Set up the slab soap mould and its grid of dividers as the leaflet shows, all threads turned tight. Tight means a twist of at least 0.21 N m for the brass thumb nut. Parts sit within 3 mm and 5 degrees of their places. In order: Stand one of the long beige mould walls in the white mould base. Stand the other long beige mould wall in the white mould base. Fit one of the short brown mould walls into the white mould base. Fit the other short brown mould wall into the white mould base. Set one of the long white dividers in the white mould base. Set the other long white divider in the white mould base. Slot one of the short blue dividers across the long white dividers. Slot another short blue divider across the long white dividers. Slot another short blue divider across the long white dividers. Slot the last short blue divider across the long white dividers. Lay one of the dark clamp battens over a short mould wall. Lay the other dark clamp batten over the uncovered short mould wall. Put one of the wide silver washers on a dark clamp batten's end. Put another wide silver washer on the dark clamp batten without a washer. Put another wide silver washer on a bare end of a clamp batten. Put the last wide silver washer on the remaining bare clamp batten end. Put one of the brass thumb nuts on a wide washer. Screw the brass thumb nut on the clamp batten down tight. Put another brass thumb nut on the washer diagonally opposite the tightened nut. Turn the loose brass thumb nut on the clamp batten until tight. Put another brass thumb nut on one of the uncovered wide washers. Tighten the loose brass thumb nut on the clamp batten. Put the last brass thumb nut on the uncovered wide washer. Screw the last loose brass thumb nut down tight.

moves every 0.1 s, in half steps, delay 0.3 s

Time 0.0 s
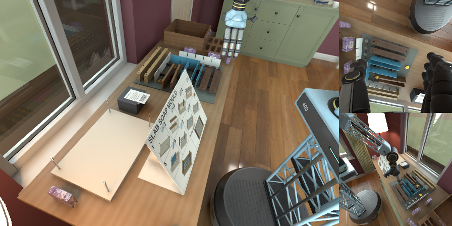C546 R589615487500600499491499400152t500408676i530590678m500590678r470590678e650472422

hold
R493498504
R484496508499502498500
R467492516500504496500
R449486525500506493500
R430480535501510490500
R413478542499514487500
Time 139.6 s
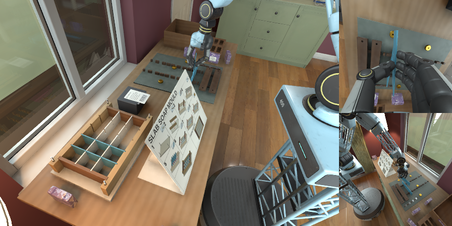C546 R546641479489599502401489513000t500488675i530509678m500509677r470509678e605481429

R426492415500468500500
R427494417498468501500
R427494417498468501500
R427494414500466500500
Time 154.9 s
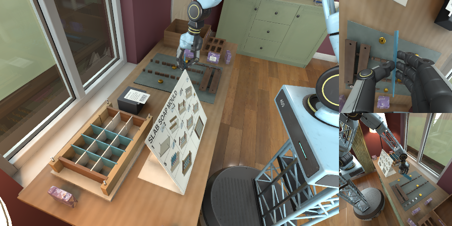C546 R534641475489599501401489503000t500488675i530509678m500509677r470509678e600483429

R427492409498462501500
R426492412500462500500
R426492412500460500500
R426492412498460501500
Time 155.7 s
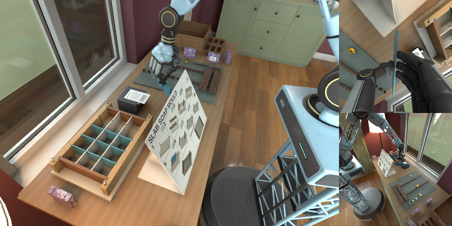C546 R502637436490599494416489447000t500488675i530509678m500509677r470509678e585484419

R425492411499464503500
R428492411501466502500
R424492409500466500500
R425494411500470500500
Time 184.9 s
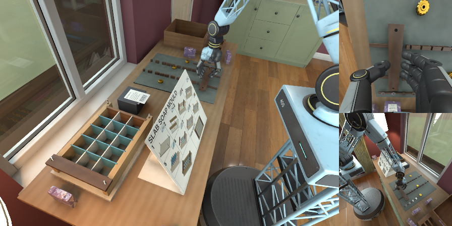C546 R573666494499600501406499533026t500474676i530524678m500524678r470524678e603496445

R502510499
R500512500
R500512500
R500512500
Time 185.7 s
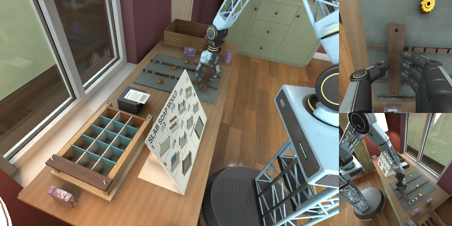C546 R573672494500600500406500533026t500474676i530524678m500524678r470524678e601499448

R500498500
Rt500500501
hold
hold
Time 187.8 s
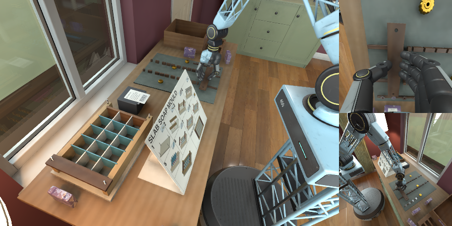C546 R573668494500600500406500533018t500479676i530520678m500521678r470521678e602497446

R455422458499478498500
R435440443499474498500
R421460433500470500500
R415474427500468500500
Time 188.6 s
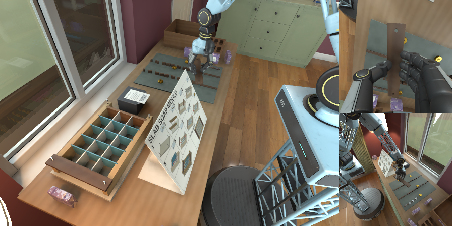C546 R551646475500600500400500500018t500479676i530520678m500521678r470521678e598482427

R414482426500462500500
R414482426500462500500
R414482426498462501500
R416482426498462501500
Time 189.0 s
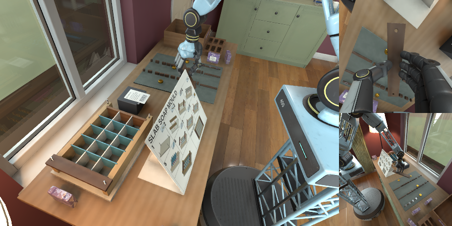C546 R533643459500600500404500473018t500479676i530520678m500521678r470521678e591481421

R416484426500460500500
R414484426500462500500
R414482426498462501500
R415482427499464503500
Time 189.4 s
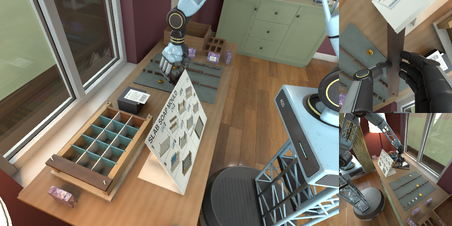C546 R515639443500600500415500447018t500479676i530520678m500521678r470521678e585481415

R415482424501464502500
R414482423500466500500
R414484426500468500500
R414490426498468501500
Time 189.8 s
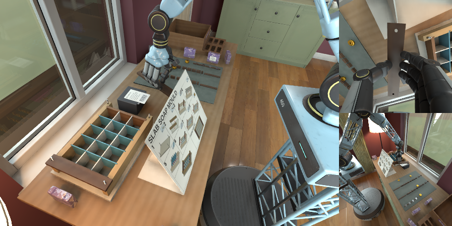C546 R500636430500600500430500429018t500479676i530520678m500521678r470521678e579483412

R418504428499470503500
R429534437501474502500
R448556455500478500500
R472560476498484501500
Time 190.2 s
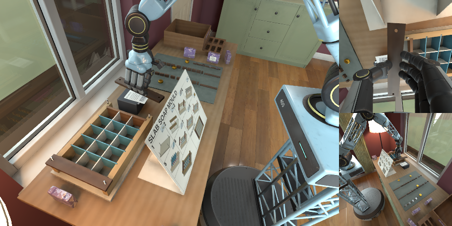C546 R480634411500600499451499413018t500479676i530520678m500521678r470521678e567489407

R490548492499490503500
R500528500
R500514500
R501504502
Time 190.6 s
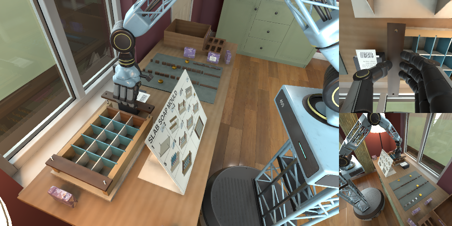C546 R472645405500600499463499407018t500479676i530520678m500521678r470521678e558498407

R501500502
hold
hold
R500500500
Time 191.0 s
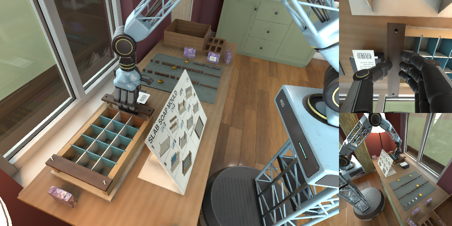C546 R473647405500600499463499407018t500479676i530520678m500521678r470521678e557499407

R501504497502502499500
R499508496503502501500
R498508497
R500506500
R502508503
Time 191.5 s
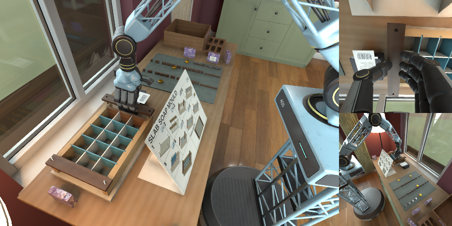C546 R472648405500600500462500408018t500479676i530520678m500521678r470521678e557499406

R501510502e496508508
R500510500e494510506
R500510500e495508503
R502512499e494508502
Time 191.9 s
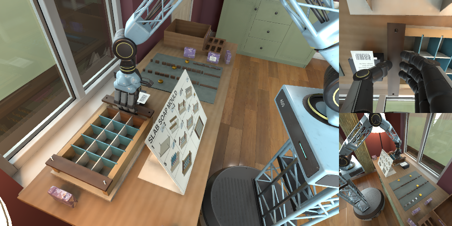C546 R472650405500600500462500407018t500479676i530520678m500521678r470521678e556500407

R502512499
R500512500
R500510500
R500510500
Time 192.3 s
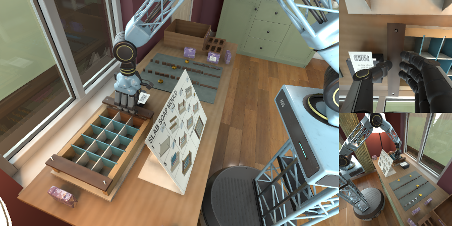C546 R472652405500600500462500408018t500479676i530520678m500521678r470521678e555501407

R500510500
R500512500
R500512500
R500508500
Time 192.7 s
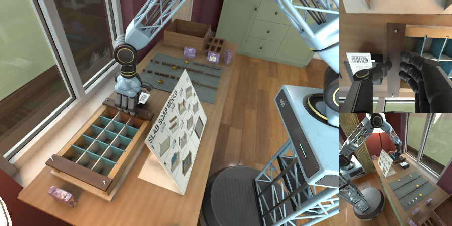C546 R472655405500600500462500408018t500479676i530520678m500521678r470521678e554503408

R500500500
hold
hold
hold
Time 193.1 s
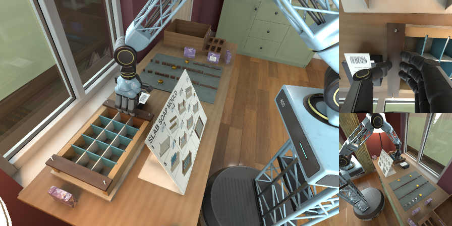C546 R472656405500600500462500408018t500479676i530520678m500520678r470520678e553503408

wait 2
R501500502502500499500t500527487m500485495r500485495
R501502502t500517493i500491497m500491497r500491497
Rt500502498i500500499m500499499r500499499
R500500500t500495500i500504500m500504500r500503500
Rt500494500r500504500
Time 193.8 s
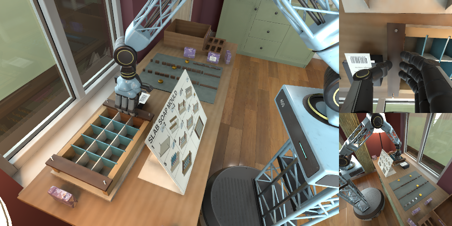C546 R472655405500600501462501408018t500479676i530520678m500520678r470520678e553503407

R502496499t500494500i500505500
R502488499t500497500i500502500
R500476500
R500462500
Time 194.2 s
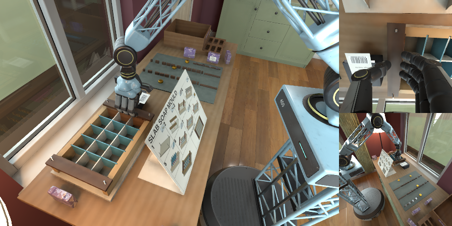C546 R472655405500600501462501408026t500474676i530524678m500524678r470524678e553503407

R500452500
R500456500
R500466500
R499482498
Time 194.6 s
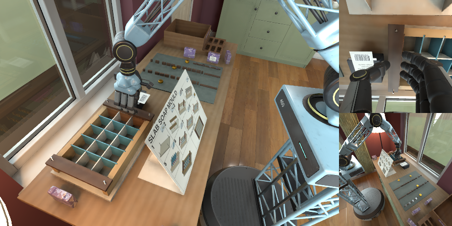C546 R472648405500600501462501407027t500474676i530525678m500524678r470524678e556499406

hold
hold
hold
hold
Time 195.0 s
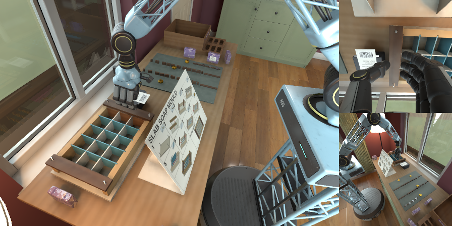C546 R472644405500600501462501408027t500474676i530525678m500524678r470524678e558497406

Rt500491504i500513503m500509503r500514503
Rt500472507i500540506m500531506r500546504
Rt500448504i500572496m500549503r500575493
Rt500443497i500574484m500550498r500580478
Rt500461494i500557475m500538494r500556475
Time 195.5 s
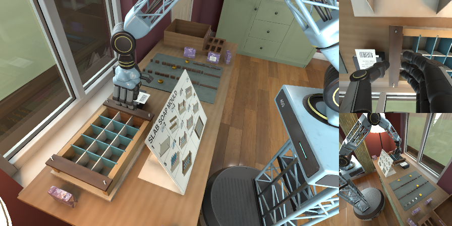C546 R472644405500600501462501408047t500465680i530540682m500535682r470541682e558497406

Rt500478494i500531481
Rt500489495i500517487r500511491
Rt500494497i500507494r500504496
R501500502t500499499m500499500
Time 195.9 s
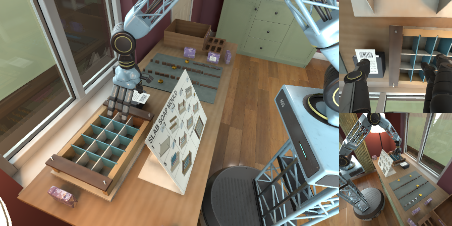C546 R472644405500600501462501408152t500413678i530617663m500588679r470621661e558497406

R507498510500502500500t500504500m500495500
R515498522500504500500t500507500m500492500
R526498538500508500500t500510499m500491499
R536500553500510500500t500510499m500490499
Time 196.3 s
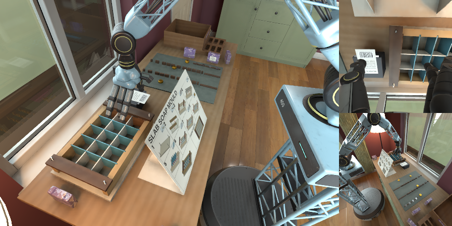C546 R473644405500600501462501408152t500410676i530621660m500588679r470624657e559497406

R547498570500514500500t500509499m500490499
R555498581500520500500t500508500m500490500
R560498590500524500500t500507500m500490500
R562498591500524500500t500506500m500489500
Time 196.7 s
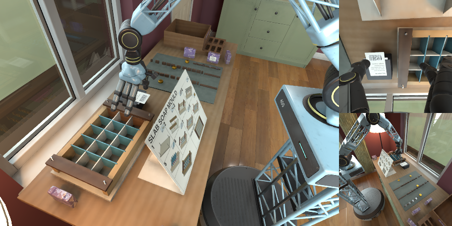C546 R480644416500600501455501411129t500422676i530621661m500574678r470624657e563494410

R563496593500526500500t500507500m500489500
R563498593500528500500t500507500m500489500
R563500593500528500500t500508500m500489500
R562502591500528500500t500509500m500488500
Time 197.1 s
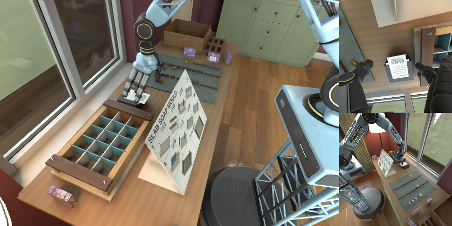C546 R492643435500600501440501420109t500430676i530621661m500562678r470624657e572491417

R563504593500530500500t500509500m500488496
R563508593500532500500t500509500m500488490
R562512591500532500500t500509500m500489486
R562514591502532499500t500509500m500490487
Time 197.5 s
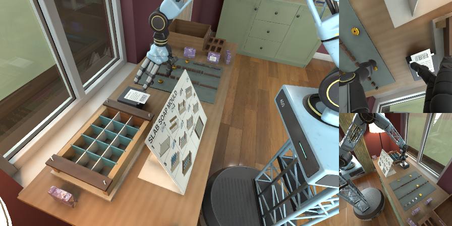C546 R503643452500600501426500433089t500437676i530621661m500549678r470624657e578490422

R562514591500532500500t500509498m500491492
R562516591500534500500t500510493m500490496
R563516590500534500500t500511488m500491498
R562516591502532499500t500511485e527520540
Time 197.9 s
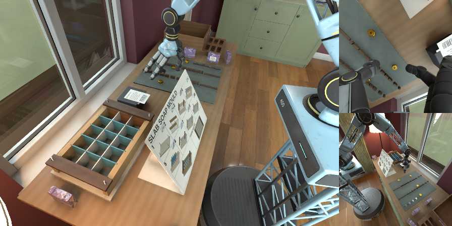C546 R518646474500600501411500454061t500448676i530621661m500533661r470624657e585492431

R562514591502532499500t500510488m500496500e528522541
R564518592500532500500t500509492e524524539
R562516591500530500500t500507497e523526538
R560516590500530500500t500506500
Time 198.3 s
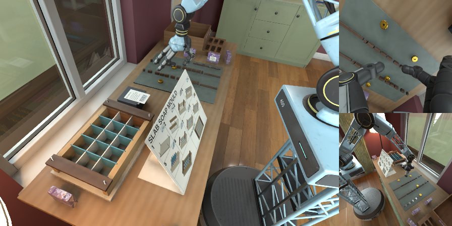C546 R531650493501600500403501477038t500463661i530621661m500524660r470624657e590497440

R562516591502530499500t500505501
R562516591503530501500m500499499
R560516590501528502500t500504499i500502498m500495498r500497503
R563516590500526500500t500502500i500504496m500501500r500501500
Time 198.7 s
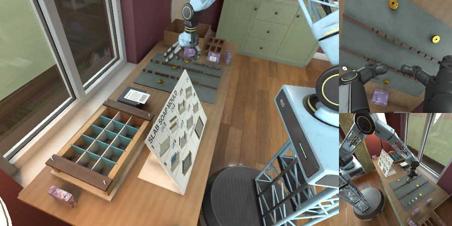C546 R543653512501600500400501499029t500471658i530621661m500523660r470624657e595503448

R562520591502524499500t500501499i500504497m500498499r500499501
R559526588502524499500t500501500i500505496m500503501r500501499
R553538578503520501500
R545550564501518502500m500502501
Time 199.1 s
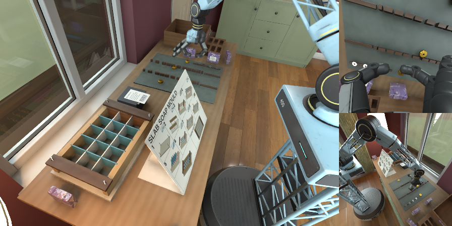C546 R556657531501600500402501519025t500474657i530621661m500522659r470624657e600511456

R527554540501514502500
R512546518i500502498
R502528503502502499500
R500514500
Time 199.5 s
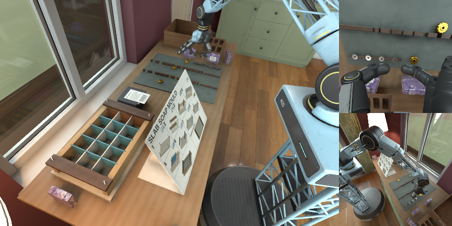C546 R565666545500600499405500532026t500474657i530623658m500523660r470624657e603523465

hold
hold
R499498498
hold
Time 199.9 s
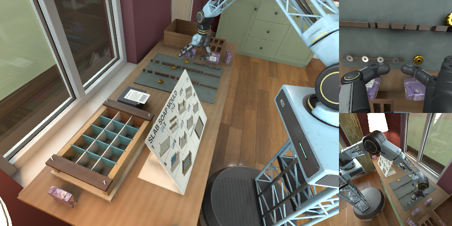C546 R565671546501600500406501533026t500474657i530623659m500523660r470625657e602526466

hold
R499504498
R499508498501500502500
R499512498
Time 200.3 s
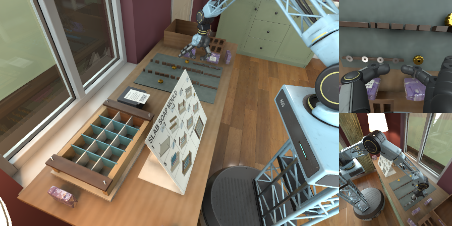C546 R565671546501600500406501533026t500474657i530623659m500523660r470625657e602526466

R501510497
R501510497
R499510498
R500512500
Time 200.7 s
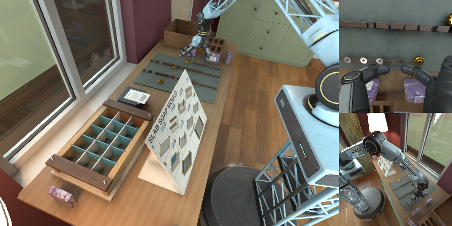C546 R565672545500600501406500533026t500474657i530623659m500523660r470625657e602526466

R500512500
R500512500
R500512500
R500512500
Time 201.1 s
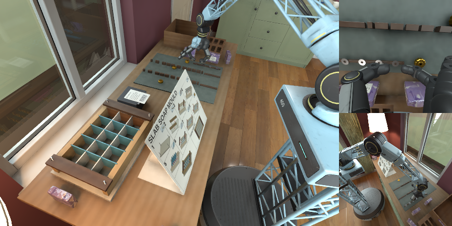C546 R565675545500600500406500533026t500474657i530623659m500523660r470625657e602528467

R500512500
R500510500
R500510500
R500510500
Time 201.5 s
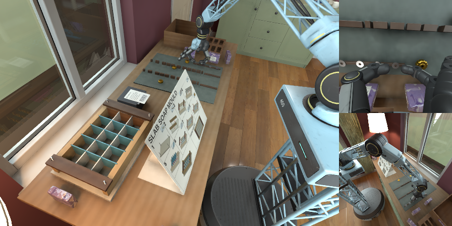C546 R565678545500600500406500533026t500474657i530623659m500523660r470625657e601530467

R500508500
R500500500
Rt500500501
hold
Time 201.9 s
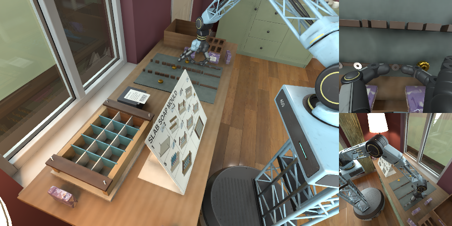C546 R565679545500600501406500533025t500475657i530623659m500523660r470625657e601531468

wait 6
Rt500501500i500502498m500499500
Rt500504500m500495500
R499500498498500501500
Rt500504500m500495500
R500502500t500503500m500495500
Rt500503500m500495500
